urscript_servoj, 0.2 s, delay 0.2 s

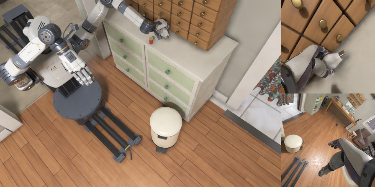R joints 145 4 -95 51 106 -98 47, 527 1 1087, 0 0 -100, 100 0 0, 96, tips 15 -12 123, 21 106 124, 4 106 125, -13 107 122, -28 104 102. L joints -8 125 -6 93 69 -82 87, 431 688 793, -17 33 -93, -18 -94 -30, 50, tips 15 -14 124, 21 -81 126, 4 -77 125, -12 -74 122, -28 -76 109. Torso joints 326. Base. Camera 1136 -179 1836, -39 32 -86, 72 69 -7
servoj([2.5249, 0.0749, -1.6652, 0.8820, 1.8537, -1.7117, 0.8127]) # right
rq_move(0) # right
set_thumb([0.015, -0.012, 0.123]) # right
set_index([0.021, 0.106, 0.124]) # right
set_middle([0.004, 0.106, 0.125]) # right
set_ring([-0.013, 0.107, 0.122]) # right
set_little([-0.028, 0.104, 0.102]) # right
servoj([-0.1442, 2.1864, -0.1064, 1.6181, 1.1960, -1.4303, 1.5245]) # left
rq_move(122) # left
set_thumb([0.015, -0.014, 0.124]) # left
set_index([0.021, -0.081, 0.126]) # left
set_middle([0.004, -0.077, 0.125]) # left
set_ring([-0.012, -0.074, 0.122]) # left
set_little([-0.028, -0.076, 0.109]) # left
set_torso([0.326])
set_base([0.000, 0.000, 0.0000])

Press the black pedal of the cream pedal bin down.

servoj([2.5129, 0.0970, -1.6588, 0.9416, 1.8476, -1.6819, 0.8267]) # right
servoj([-0.1478, 2.1981, -0.0912, 1.6124, 1.2089, -1.4399, 1.5158]) # left
rq_move(161) # left
set_thumb([0.016, -0.031, 0.122]) # left
set_index([0.021, -0.070, 0.124]) # left
set_middle([0.004, -0.070, 0.124]) # left
set_ring([-0.012, -0.072, 0.122]) # left
set_little([-0.028, -0.074, 0.109]) # left
